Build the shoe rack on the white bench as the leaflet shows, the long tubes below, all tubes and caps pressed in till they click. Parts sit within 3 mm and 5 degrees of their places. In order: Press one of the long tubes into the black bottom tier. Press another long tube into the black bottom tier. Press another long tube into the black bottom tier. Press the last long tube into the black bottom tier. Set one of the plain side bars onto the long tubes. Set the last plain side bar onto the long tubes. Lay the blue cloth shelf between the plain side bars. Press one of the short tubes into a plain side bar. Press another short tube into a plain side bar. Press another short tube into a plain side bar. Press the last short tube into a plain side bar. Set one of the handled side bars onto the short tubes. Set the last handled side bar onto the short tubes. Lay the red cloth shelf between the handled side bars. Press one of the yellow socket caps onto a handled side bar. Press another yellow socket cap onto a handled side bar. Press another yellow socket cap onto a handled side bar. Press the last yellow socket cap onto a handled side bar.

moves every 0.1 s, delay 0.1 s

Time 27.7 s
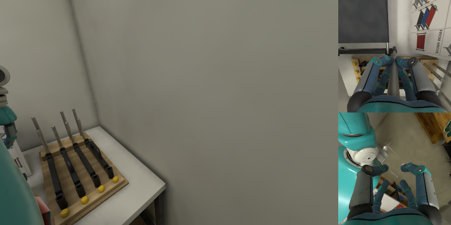C523 R532436148514598487432500427040t500473623i527500623m500527623r473500623e590409167 L375564330487598486401486497006t500510622i512500623m500490622r491500622e389443313 E543523

L500509500t501480486i470502475m503524483r519502487
L500510500t501480485i470502475m503524483r519502487
L500510500t501480485i470502475m503524483r519502487
L500511499t501479484i469502473m503525481r520502486
L500513500t500477483i468500473m500531474r528500475
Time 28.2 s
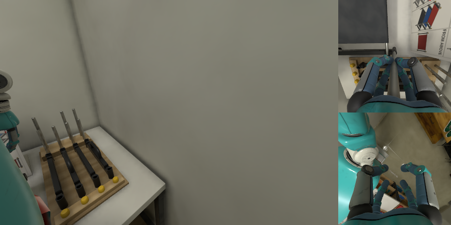C523 R532436148514598487432500427040t500473623i527500623m500527623r473500623e590409167 L375567331486598486401485497006t500510622i512500622m500490622r492500621e388447316 E543523

L500513500t500474480i464500468m500534469r532500470
Lt500472477i462500464m500536465r534500467
Lt500472476i462500462m500536464r533500466
Li462500463r533500467
L500510499t500484490i477500485m500521485r520500486
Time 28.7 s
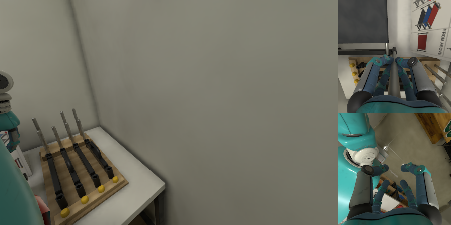C523 R532436148514598487432500427040t500473623i527500623m500527623r473500623e590409167 L375567331486598486401485497005t500510622i512500622m500491621r493500620e388447316 E543523

L500504499t500499500i499500500m500500501r500500501
L500500499t500501500i501500500m500499500r499500500
L500496499499500500500t500502500i502500500m500498500r498500500
L500495499t500503499i503500499m500497499r497500499
Lt500507499i507500499m500493499r493500499
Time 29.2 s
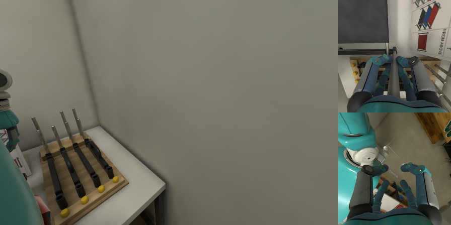C523 R532436148514598487432500427040t500473623i527500623m500527623r473500623e590409167 L375566330487598485401486497012t500513623i515500623m500488622r489500622e389445314 E543523

Lt500507500i506500500m500492501r491500501
L499498500
Lm500496501r495500502
hold
hold
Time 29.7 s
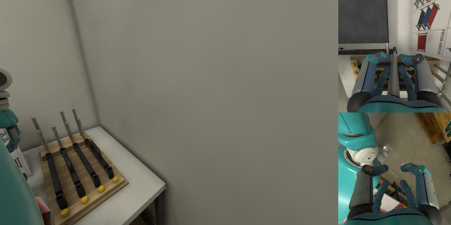C523 R532436148514598487432500427040t500473623i527500623m500527623r473500623e590409167 L375566330486598485401486497026t500520623i520500623m500480623r481500623e389445314 E543523

L500493500e498496495
L500485500
L500474500
L500466499
L500457500
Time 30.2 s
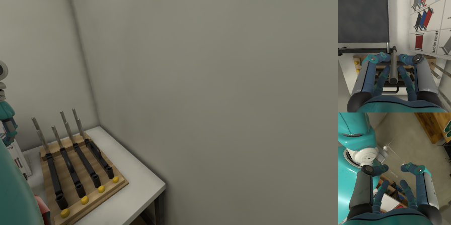C523 R532436148514598487432500427040t500473623i527500623m500527623r473500623e590409167 L375558330486598485401486497027t500520623i520500623m500480623r480500623e389440311 E543523

L499453501500501500500
L497465506500507500500
L494481512500513500500
L490492518500516500500
L488498522500517500500
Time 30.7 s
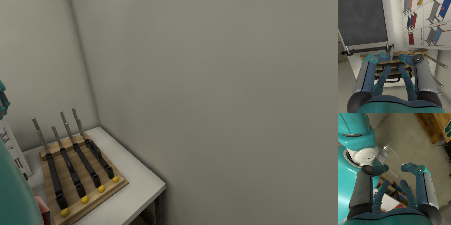C523 R532436148514598487432500427040t500473623i527500623m500527623r473500623e590409167 L373540335484598488402486513027t500520623i520500623m500480623r480500623e392429300 E543523

L488501523500517500500e491513504
L488502523500517500500
L488502522500518500500
L488503522500518500500
L489503523500518499500
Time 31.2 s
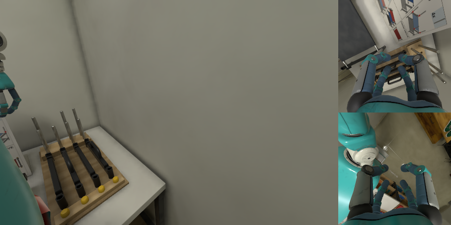C523 R532435148514598487432500427040t500473623i527500623m500527623r473500623e590409167 L367541346482598493410486542027t500520623i520500623m500480623r480500623e389434303 E543523

L489503522500518499500
L488503522500518500500
L488503522500518500500
L488502523501518500500
L488501522501517500500
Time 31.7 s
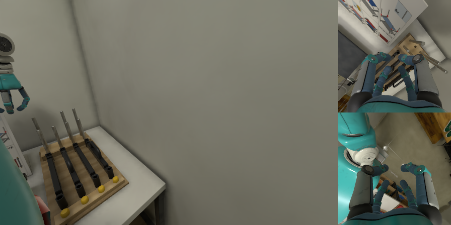C523 R532436148514598487432500427040t500473623i527500623m500527623r473500623e590409167 L360544360482598500432487572027t500520623i520500623m500480623r480500623e386443309 E543523

L489501522500518500500
L489500523500518500500
L489497523500518500500
L491495522500518500500
L492497521500517500500
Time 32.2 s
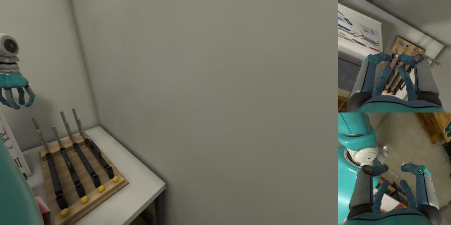C523 R532435148514598487432500427040t500473623i527500623m500527623r473500623e590409167 L354544372483598505456487589027t500520623i520500623m500480623r480500623e386449313 E543523

L494502519500517500500
L495512514500517500500
L497520508500517500500
L499521504500516500500
L499518501500513500500
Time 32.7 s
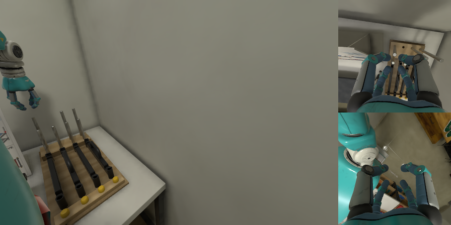C523 R532435148514598487432500427040t500473623i527500623m500527623r473500623e590409166 L352551380486598511490488599027t500520623i520500623m500480623r480500623e387458320 E543523

L499514499500508500500
L500511499500504500500
L500506500500502500500
L499502500
hold
